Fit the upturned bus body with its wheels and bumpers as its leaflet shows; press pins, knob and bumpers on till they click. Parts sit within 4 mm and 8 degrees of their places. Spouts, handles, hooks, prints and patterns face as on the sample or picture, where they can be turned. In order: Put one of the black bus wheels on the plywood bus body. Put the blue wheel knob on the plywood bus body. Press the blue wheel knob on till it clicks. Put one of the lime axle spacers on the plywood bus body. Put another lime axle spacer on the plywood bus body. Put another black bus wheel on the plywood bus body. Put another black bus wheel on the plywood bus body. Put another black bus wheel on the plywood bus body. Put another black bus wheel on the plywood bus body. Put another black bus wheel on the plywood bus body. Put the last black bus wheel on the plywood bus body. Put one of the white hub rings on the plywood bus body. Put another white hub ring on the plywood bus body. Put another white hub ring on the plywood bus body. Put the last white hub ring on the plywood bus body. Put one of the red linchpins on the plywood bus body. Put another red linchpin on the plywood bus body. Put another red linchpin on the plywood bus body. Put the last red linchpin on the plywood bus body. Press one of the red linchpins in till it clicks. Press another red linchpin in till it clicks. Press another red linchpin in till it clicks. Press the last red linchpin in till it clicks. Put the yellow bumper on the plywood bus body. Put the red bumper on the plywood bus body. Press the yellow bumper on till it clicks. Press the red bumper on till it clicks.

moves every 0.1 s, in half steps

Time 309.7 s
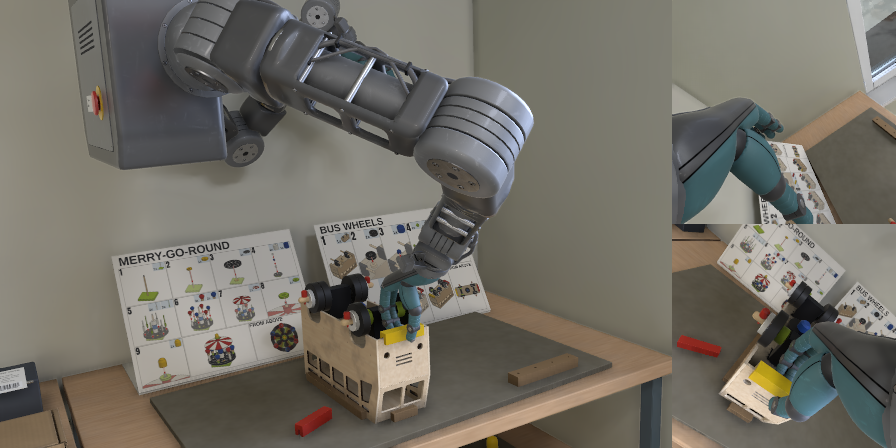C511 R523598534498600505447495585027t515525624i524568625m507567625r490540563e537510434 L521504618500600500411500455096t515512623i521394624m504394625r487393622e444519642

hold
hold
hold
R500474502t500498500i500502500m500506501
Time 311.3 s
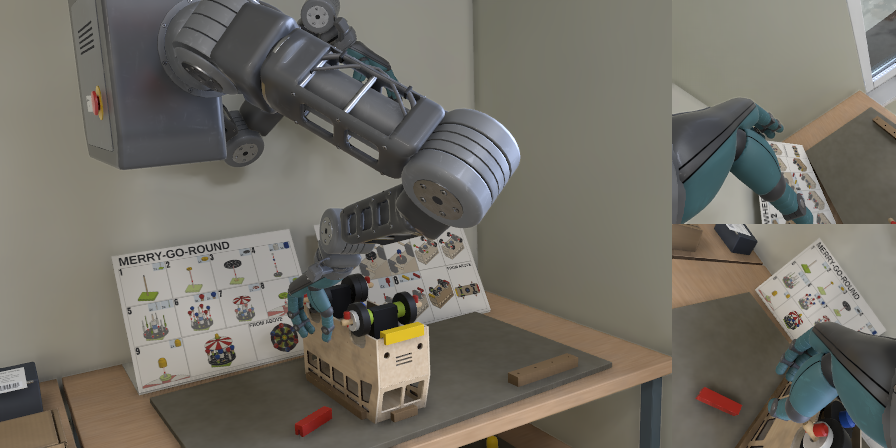C511 R486600535510599514428498569032t515524624i524570625m506570625r490540566e534518436 L521504618500600500411500455096t515512623i521394624m504394625r487393622e444519642

R496612499504486493500
R499612498506488493500
R500606498504490493500
R499584498503492495500
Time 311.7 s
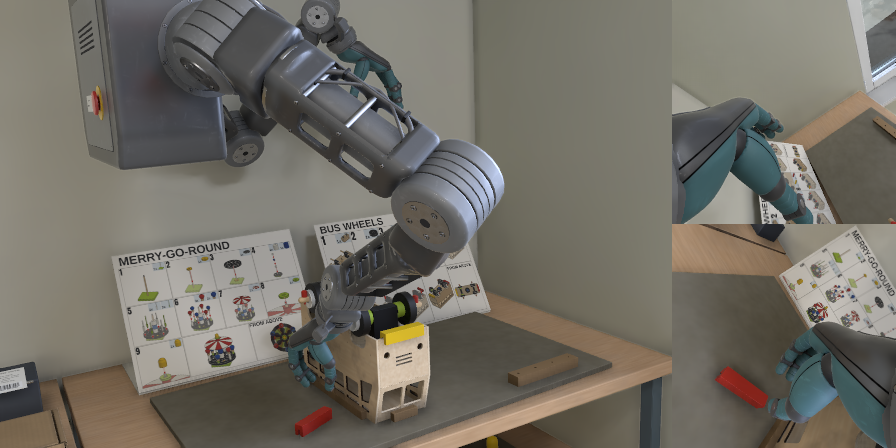C511 R485622535514597518422499563032t515524624i524570625m506570625r490540566e531526443 L521504618500600500411500455096t515512623i521394624m504394625r487393622e444519642

R500556500
R502526500500498498500
R502508500
hold
hold
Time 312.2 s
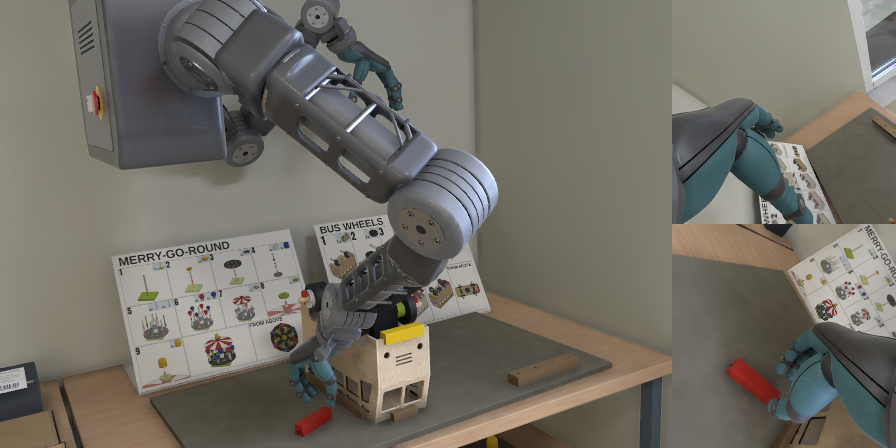C511 R485627535514597519421500562032t515524624i524570625m506570625r490540566e530529446 L521504618500600500411500455096t515512623i521394624m504394625r487393622e444519642

R492512490
R485524480
R481532477
R487530486
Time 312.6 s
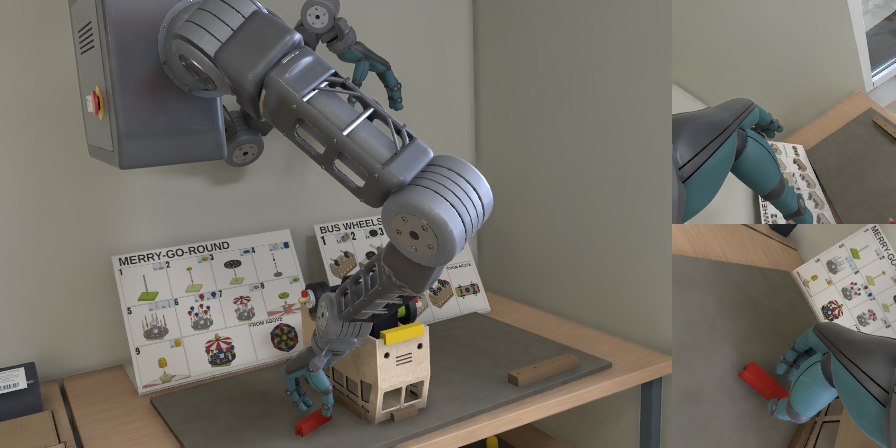C511 R483631532514597518421500562032t515524624i524570625m506570625r490540566e528531445 L521504618500600500411499455096t515512623i521394624m504394625r487393622e444519642

R493522494
R498514500
R500506500
hold
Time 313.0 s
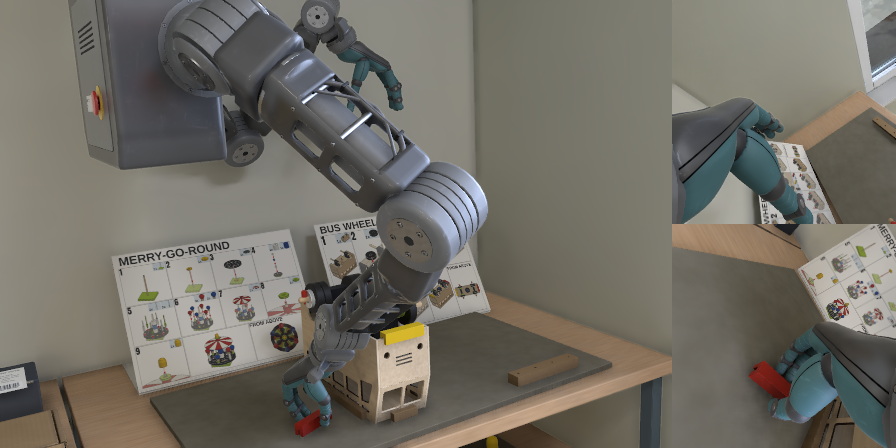C511 R482635531514597519421500562032t515524624i524570625m506570625r490540566e527532446 L521504618500600500411500455096t515512623i521394624m504394625r487393622e444519642

hold
Rt500505500i500496500m500495500
hold
Rm500495500
Rt500504500i500496500m500495500
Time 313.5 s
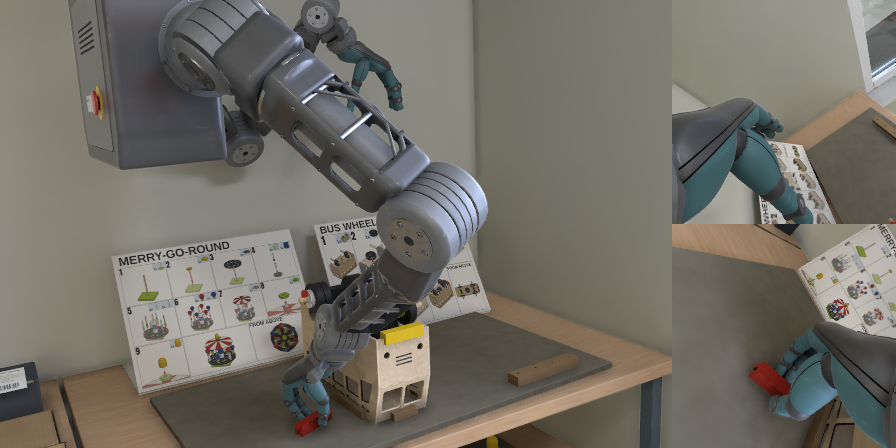C511 R482635531514597518421500562023t515528624i524567625m506566625r490540566e527532445 L521504618500600500411500455096t515512623i521394624m504394625r487393622e444519642

Rt500504500i500496500m500495500
Ri500496500m500495500
Rt500504500i500496500m500494500
Rt500499500i500496500m500499499
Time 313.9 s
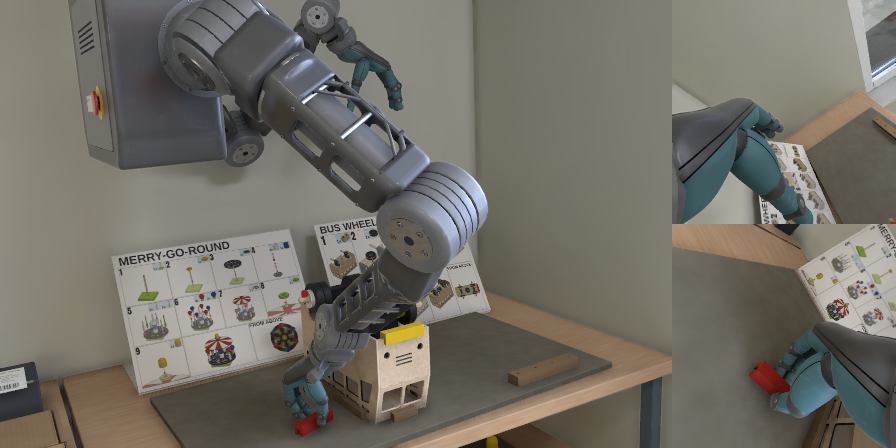C511 R482635531514597519421500562016t515531625i524562625m506561626r490540566e527532445 L521504618500600500411500455096t515512623i521394624m504394625r487393622e444519642

Ri500496500m500500499
Rt500505499i500499500m500497499
Rt501511497i499499499m500495498r500500498
Rt501515496i499498499m500493498r500500497
